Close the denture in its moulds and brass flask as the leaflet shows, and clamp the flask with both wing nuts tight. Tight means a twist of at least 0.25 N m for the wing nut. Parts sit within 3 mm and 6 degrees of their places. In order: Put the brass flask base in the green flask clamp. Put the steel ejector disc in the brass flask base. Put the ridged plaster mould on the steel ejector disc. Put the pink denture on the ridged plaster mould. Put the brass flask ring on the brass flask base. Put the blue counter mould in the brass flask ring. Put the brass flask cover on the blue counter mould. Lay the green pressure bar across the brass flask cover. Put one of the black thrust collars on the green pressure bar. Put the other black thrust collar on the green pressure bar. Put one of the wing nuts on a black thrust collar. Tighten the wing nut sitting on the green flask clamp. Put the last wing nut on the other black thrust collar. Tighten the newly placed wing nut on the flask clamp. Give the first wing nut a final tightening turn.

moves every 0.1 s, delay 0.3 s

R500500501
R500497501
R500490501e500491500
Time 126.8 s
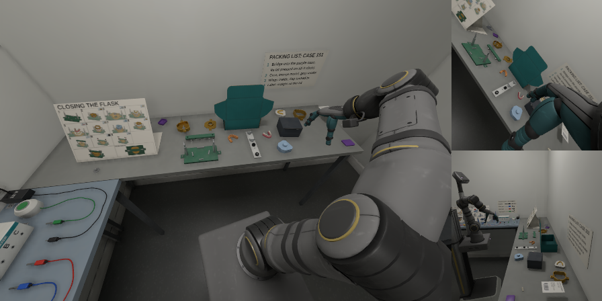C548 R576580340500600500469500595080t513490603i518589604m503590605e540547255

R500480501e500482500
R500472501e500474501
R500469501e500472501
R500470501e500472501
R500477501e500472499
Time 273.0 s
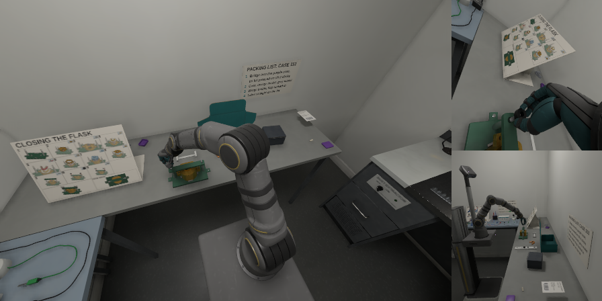C548 R433642354499600500411499545014t513524605i518552605m504550605e509556301

R501506502498500499500
R501507501
R501507501
R501507501
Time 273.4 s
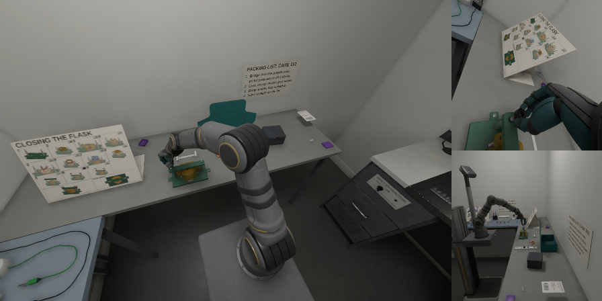C548 R433643355500600498411500545014t513524605i518552605m504550605e509557302

R501507500
R501507500
R501508500
R500508501
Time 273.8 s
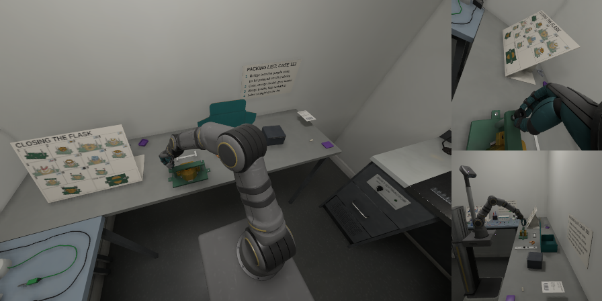C548 R433645355500600498411501545014t513524605i518552605m504549605e508558303

R500507501
R501506501
R501505500
R501505500t501512497
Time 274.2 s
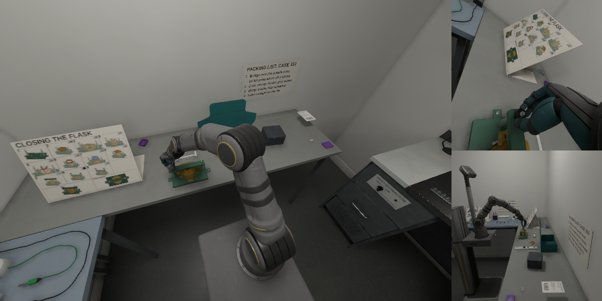C548 R433648355500600498411501545014t513524605i518552605m504549605e508559304

Rt501513496
hold
Rt502514496i499491497
Rt502515496i499490497m500496499
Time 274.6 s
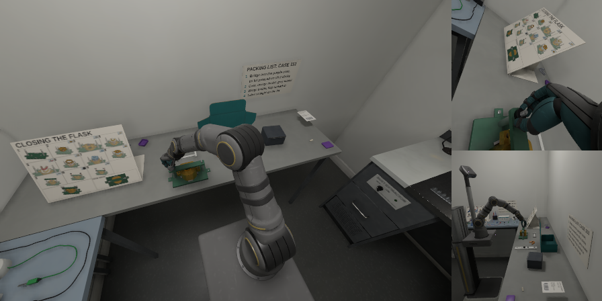C548 R433649355500600498411501545014t513524605i518552605m504549605e508559305

hold
Rt501508498i500495498m500498499
Rt500499500i501500500m500501500
Ri500501500
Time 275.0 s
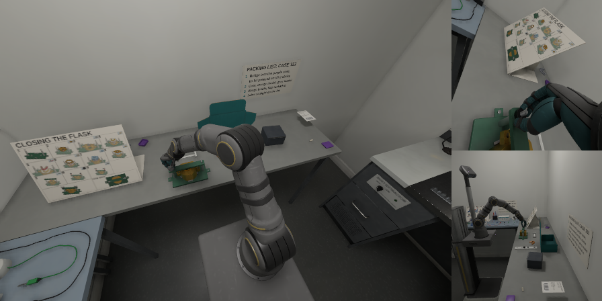C548 R433649355500600498411501545013t513525605i517552605m503549605e508559305

Rt500498500i500502500m500502500
Rt500498500i500502500m500503500
Rt500497500i500503500m500504500
Rt500492500i500507500m500510500
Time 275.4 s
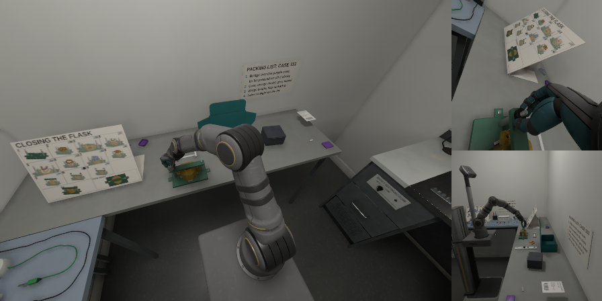C548 R433649355500600498411501545017t513523605i518554605m503551605e508559305

Rt499492500i500508500
Rt499492500i500507500
R501500501i500501500
R501492501
R501478501
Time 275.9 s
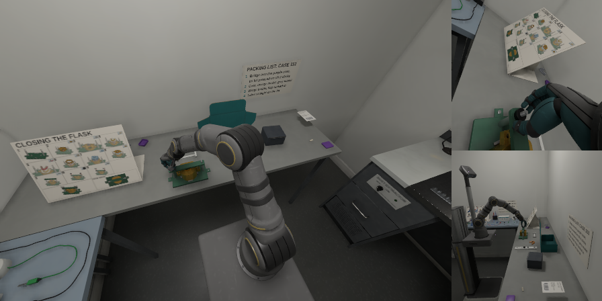C548 R433649355500600498411501545030t513517604i518561605m503560605e508559305

R511465504500498501500t500501500
R528459510500495500500t500503500
R549465518500492500500t500504500
R566477524500490500500
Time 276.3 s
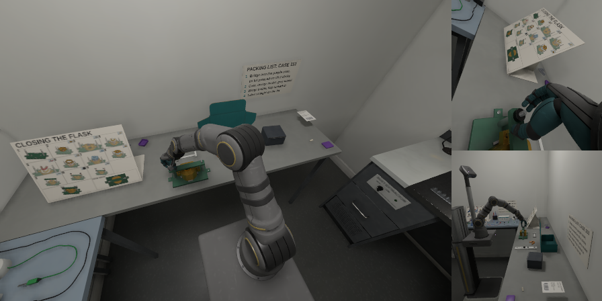C548 R433646355500600498411501545035t512513604i518561605m503561605e509558303

R576489528501488500500e539494501
R581496529500487500500
R582499530500487500500
R582500530500487501500
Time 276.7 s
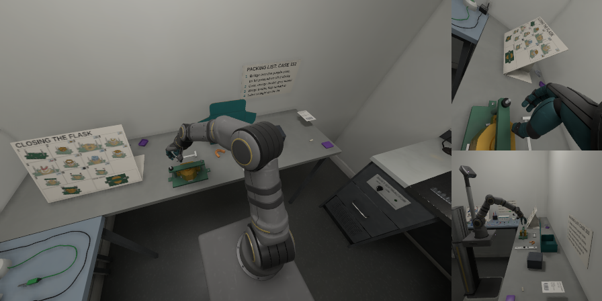C548 R448636360500600498407501538031t512517604i518561605m503561605e521554301

R582500530500487501500
R582500530500487500500
R583500530500487500500
R583501530501487500500
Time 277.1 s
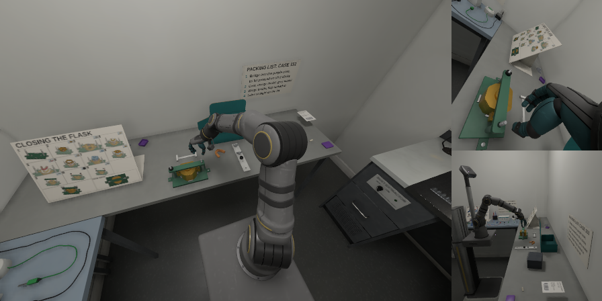C548 R473635370500600499403500524031t512517604i518561605m503561605e532555304

R582506529501488500500
R579514528501488500500
R569530524500490500500
R553548519500492499500
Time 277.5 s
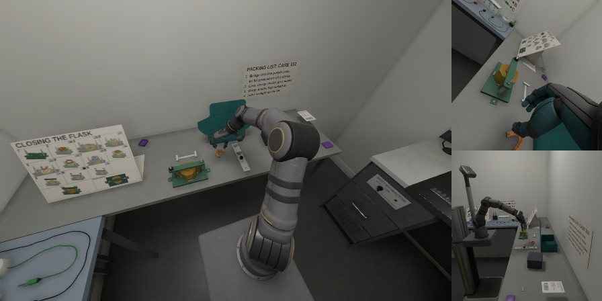C548 R500635379499600500400499509031t512517604i518561605m503561605e541561309

R534556512500495499500
R517553506
R507539502
hold
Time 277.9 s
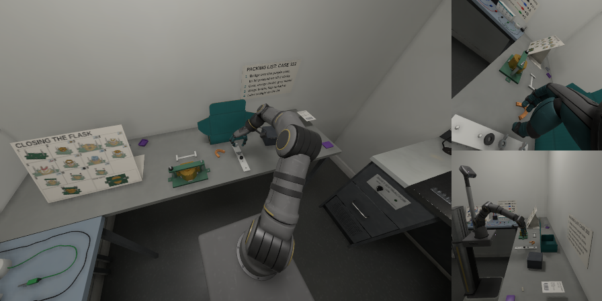C548 R521645386499600500400499498031t512517604i518561605m503561605e548573318

R500509500
hold
hold
hold
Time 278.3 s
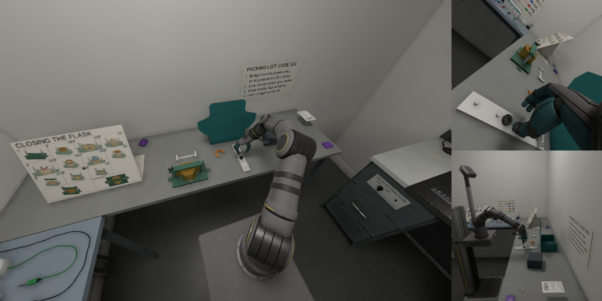C548 R524658387500600500400500497031t512517604i518561605m503561605e550578320

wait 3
R499499500
hold
hold
R499508499
R500517498
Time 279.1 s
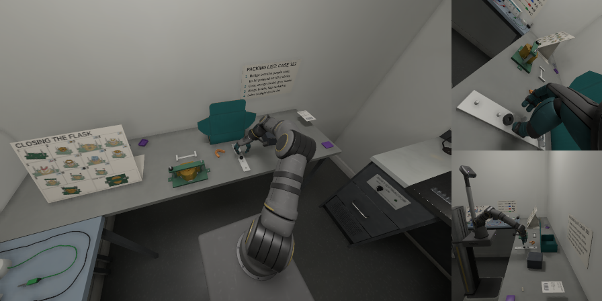C548 R524658387500600500400500497031t512517604i518561605m503561605e550578320

R500524498
R500525499499501500500
R500523500
R500519500
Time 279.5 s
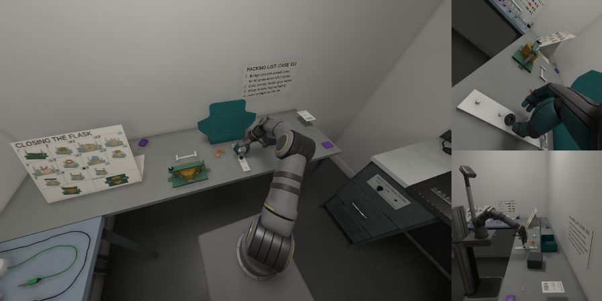C548 R523662387500600500400500497031t512517604i518561605m503561605e550579321

R500513500500500500500
hold
hold
hold
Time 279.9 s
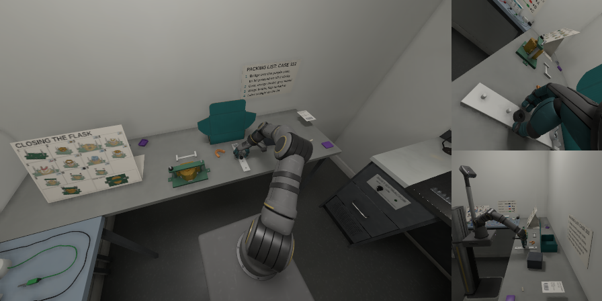C548 R523668387500600499400500498031t512517604i518561605m503561605e550583323

Rt500503500i500498500m500498500
Rt500505500i500496500m500496500
Ri500496500
Rt500505500i500496500m500496500
Rt501500500i500501500m500496501
Rm500496501
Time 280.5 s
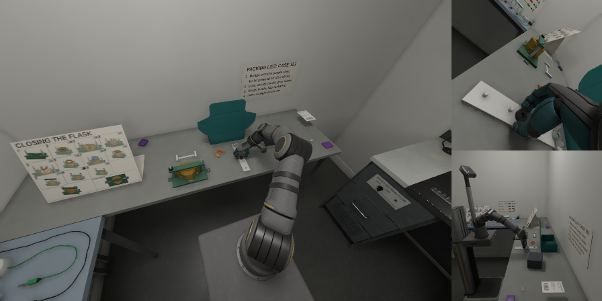C548 R523669387500600500400500498026t512520605i518559605m503559605e551583323

Rt500499500m500495500
Rm500495500
Rm500495500
Rm500495500
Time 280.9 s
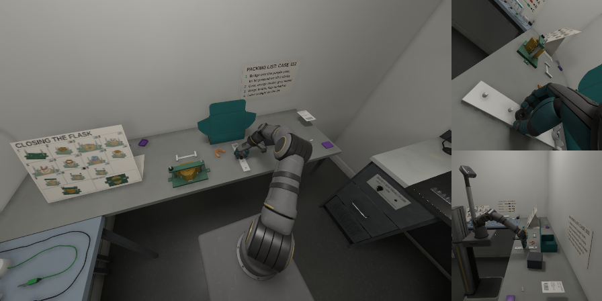C548 R523669387500600500400500498024t513520605i518559605m503554605e551583323

R500500500m500495500
Rm500495500
Rm500495500
Rt500505499i500499500m500500499
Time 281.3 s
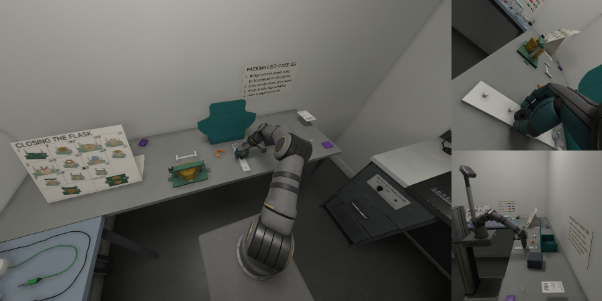C548 R523669387500600500400500498021t513520605i518559605m503548605e551583323

Rt501511498i500495499m500499499
Rt501516496i500491498m500498498
hold
Rt501515496m500497499
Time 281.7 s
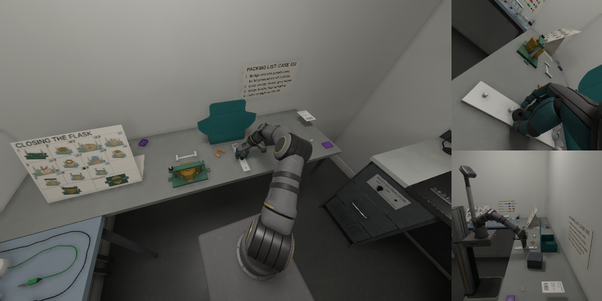C548 R523669387500600500400500498018t513521605i518559605m503545605e551583323

Rt501515496i499496499
hold
R497497500
R497486500
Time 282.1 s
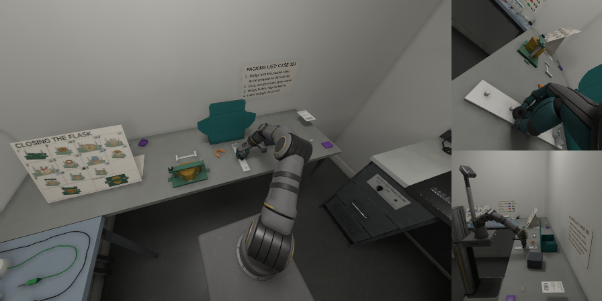C548 R524669387500600500400500498011t512523604i518553604m503542603e550583323

R496471499i500496499
R495452498t502512496i500491497m500497499
R491438496t502510497i500489497
R480430492i500488497
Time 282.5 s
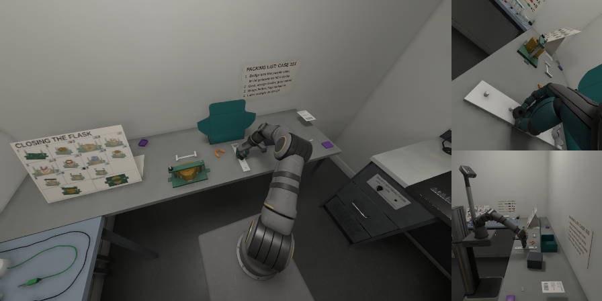C548 R523667387500600500400500498008t512528604i517555605m503541603e550581322

R468431487500499500500t501508497i500496499
R454441481t500506498i500499500m501498500
R452457480t499496503i500504503m500502502
R466477486i500503503
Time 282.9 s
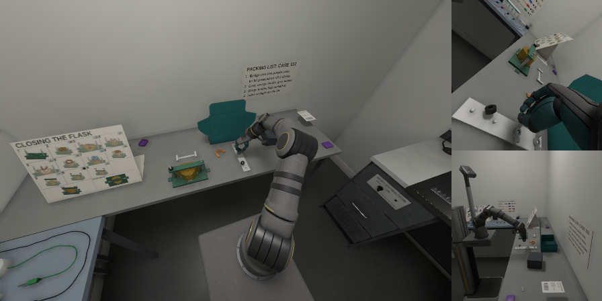C548 R520648385500600500400500498000t514536601i517546602m503539603e547570316

R483490493t499497503i500501502
Rt499501501i500496500m500501501
Rt500503501i500495500
Rt500504500i500495500
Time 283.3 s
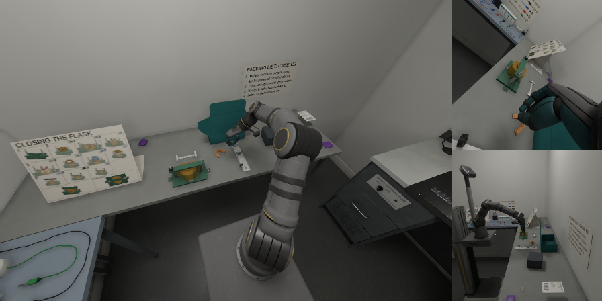C548 R507635380500600500400500497000t513533604i517550605m503541605e542562311

Ri500495500
Rt500505498i500497499m500498499
R503500499500505500500t500501499i500500499m500501500
R506501498500512500500t500492500i500508500m500511501
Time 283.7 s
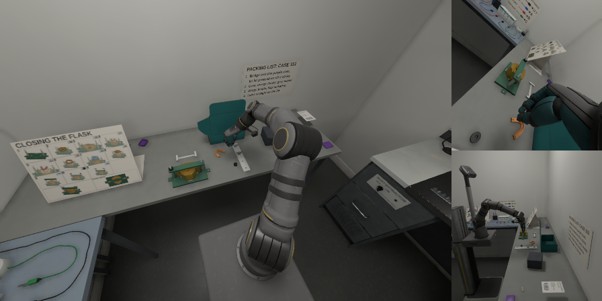C548 R506635380500600500400500497000t513535605i517545606m503542606e542562310

R510504496500522500500t500485500i500513500m500514500
R512509495500530500500t500483500i500514500m500514500
R513516494500536500500i500511500m500511500
R512521495500539500500i500506500m500507500
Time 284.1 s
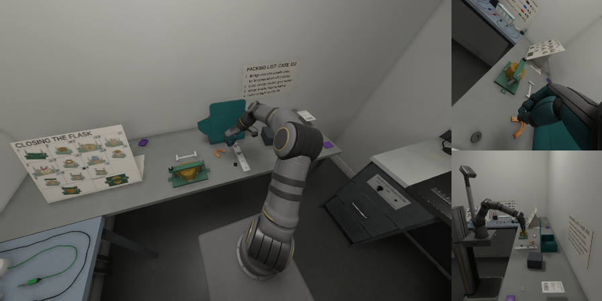C548 R507635379500600500400500504002t513532605i518548606m503547606e542560308

R511526495500541500500
R510530496500542500500
R509534497500541500500
R508538497500539500500
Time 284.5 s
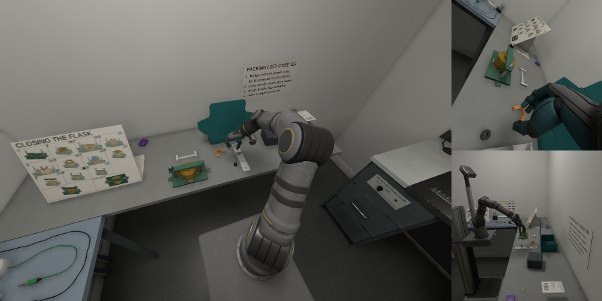C548 R511640378500600500409500541029t513518604i518561606m503560606e541555301

R506539497500530499500
R504538498500518499500
R502528499
R501517500
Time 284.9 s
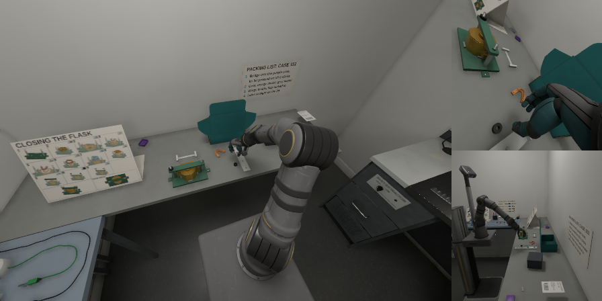C548 R513651377499600500436500577031t513518604i518561606m503561606e541554300

hold
hold
hold
R500508501
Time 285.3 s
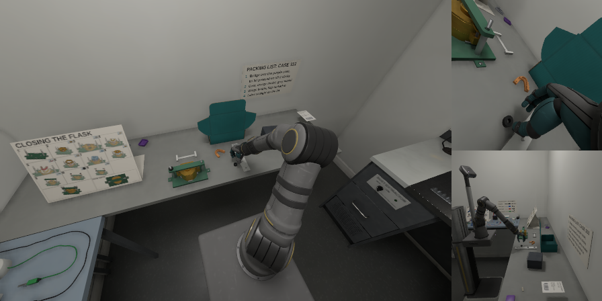C548 R514660376500600500445500583031t513518604i518561606m503561606e544557303

R500517501
R500524501
R500526500
R500523500
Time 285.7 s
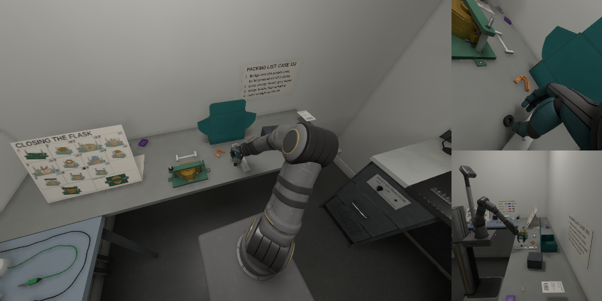C548 R514661376500600500445500583031t513518604i518561606m503561606e546558304

R500519500
R500512500
R500506500
hold
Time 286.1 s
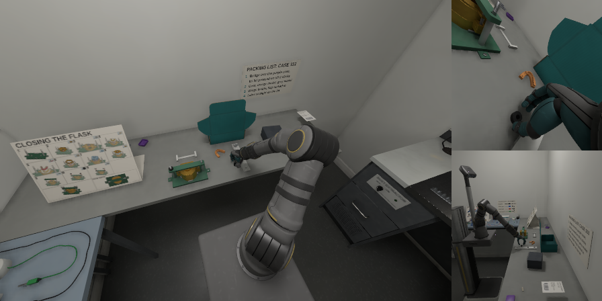C548 R514669376500600500445500583031t513518604i518561606m503561606e552564308

hold
Rt500503500i500497500m500497500
R500501500500500500500t500506500i500494500m500495500
Rm500495500
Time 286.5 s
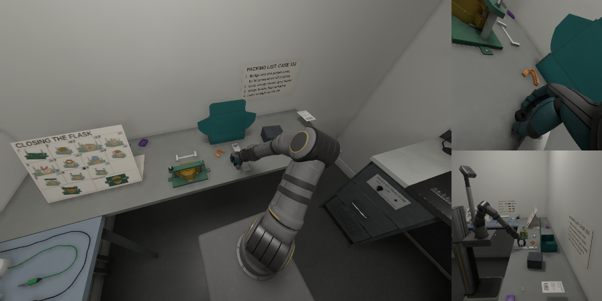C548 R514671376500600500445500583030t513518604i518561605m503561605e553566309

Rt500505500i500494500m500495500
Rt500504500i500494500m500495500
Ri500493500m500495500
Rt500499500i500493499
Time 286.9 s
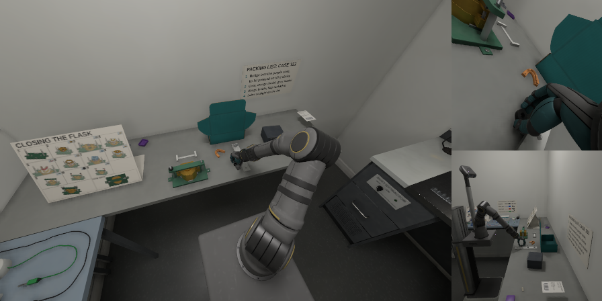C548 R514671376500600500445500583020t513523604i518557606m503556605e553566309

Rt500501500i500496499m500499499
Rt500508498i500495498m500498499
Rt501514496i500493497m500497498
Rt502518495i499491497m500495498
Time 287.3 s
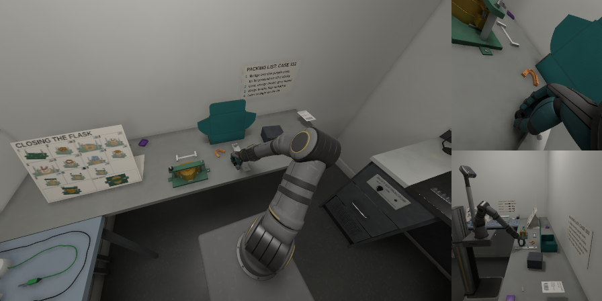C548 R514671376500600501445500583017t513523605i518552606m503552606e554566309

Rt502516495i499491497
hold
Rm501495498
R500499500
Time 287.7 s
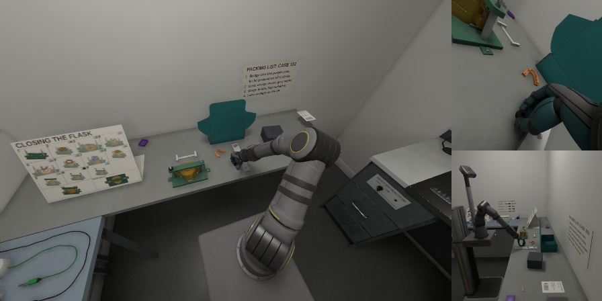C548 R514671376500600500445500583014t513525604i518552605m503552605e553566309

R500488500
R499472500
R497452500500498500500t501510497i500494498m500496499
R493437499500496500500
R485428497500490500500t500510497
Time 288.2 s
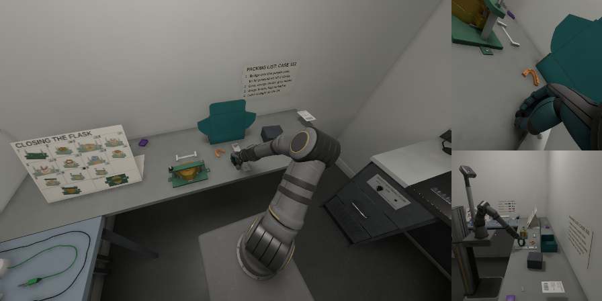C548 R514669376500600500445500583014t513526604i518552605m503552605e551563307

R475426494500484500500t500512497i499492498
R462434490500475500500t501513496m501495498
R451447487499468500500t501515495i499490497m501494497
R444465485499462500500
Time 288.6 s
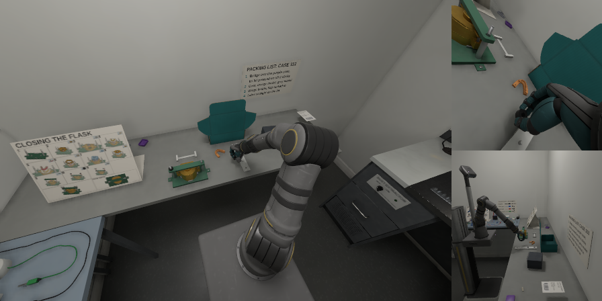C548 R511650376500600501440499580014t513525604i518552605m503552606e538552296

R440480484499459500500
R438492484500458500500
R438498485500459501500
R441506485500461501500t501510497i499494498m500496498
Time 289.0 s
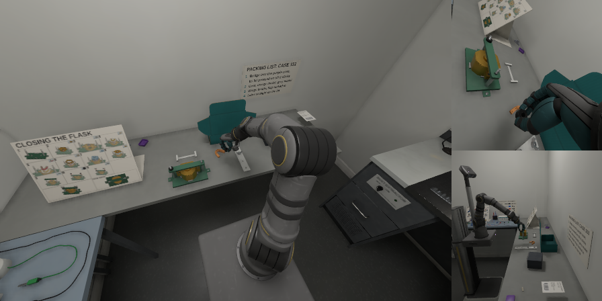C548 R496634372500600500416500555014t513526604i518552606m504552605e533550293

R447513486500464501500
R462522490500474500500t501511497i499493498
R478526494500485500500t501512496i500492497m500495498
R491521498t501514496i500491497
